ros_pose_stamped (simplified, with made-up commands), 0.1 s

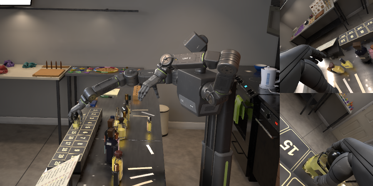R 697 -409 1007, -6 -10 -99, 94 -34 -3, 48, tips 13 9 105, 18 70 106, 4 69 105, -11 70 102, -24 72 92. L 447 171 1307, 0 0 -100, -100 0 0, 81, tips 13 10 103, 18 -89 104, 3 -89 105, -11 -90 102, -24 -88 86. Base. Camera 1114 1686 1810, -36 -89 -28, -93 37 2
right_pose: {position: {x: 0.6972, y: -0.4087, z: 1.0075}, orientation: {x: 0.816, y: 0.575, z: -0.055, w: 0.022}}
right_gripper: {position: 0.0478}
right_thumb: {thumb_x: 0.0128, thumb_y: 0.0092, thumb_z: 0.1049}
right_index: {index_x: 0.0181, index_y: 0.0698, index_z: 0.1057}
right_middle: {middle_x: 0.0036, middle_y: 0.0693, middle_z: 0.1055}
right_ring: {ring_x: -0.0107, ring_y: 0.0701, ring_z: 0.1018}
right_little: {little_x: -0.0236, little_y: 0.0719, little_z: 0.0915}
left_pose: {position: {x: 0.4473, y: 0.1708, z: 1.3074}, orientation: {x: 0.708, y: -0.707, z: -0.001, w: 0.000}}
left_gripper: {position: 0.0806}
left_thumb: {thumb_x: 0.0126, thumb_y: 0.0103, thumb_z: 0.1033}
left_index: {index_x: 0.0178, index_y: -0.0890, index_z: 0.1043}
left_middle: {middle_x: 0.0034, middle_y: -0.0895, middle_z: 0.1053}
left_ring: {ring_x: -0.0106, ring_y: -0.0901, ring_z: 0.1021}
left_little: {little_x: -0.0237, little_y: -0.0878, little_z: 0.0858}
base: {forward: 0.0000, left: 0.0000, turn_left: 0.000}

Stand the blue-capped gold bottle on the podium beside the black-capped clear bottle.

right_pose: {position: {x: 0.6975, y: -0.4085, z: 1.0466}, orientation: {x: 0.816, y: 0.575, z: -0.055, w: 0.022}}
right_gripper: {position: 0.0479}
right_thumb: {thumb_x: 0.0128, thumb_y: 0.0094, thumb_z: 0.1049}
right_index: {index_x: 0.0181, index_y: 0.0703, index_z: 0.1057}
right_middle: {middle_x: 0.0036, middle_y: 0.0692, middle_z: 0.1055}
right_ring: {ring_x: -0.0106, ring_y: 0.0705, ring_z: 0.1019}
right_little: {little_x: -0.0233, little_y: 0.0725, little_z: 0.0920}
left_pose: {position: {x: 0.4474, y: 0.1707, z: 1.3074}, orientation: {x: 0.708, y: -0.707, z: 0.000, w: 0.000}}
